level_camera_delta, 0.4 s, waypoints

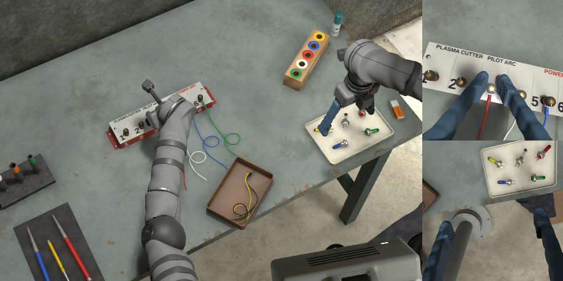R 337 1390 825, 0 100 0, 89 0 45, 124. L -168 1564 944, -31 82 48, 84 0 54, 15. Camera 1624, 0 88 48, 100 0 0

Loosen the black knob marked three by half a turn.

R500500500500500500500 L501500500500476500485
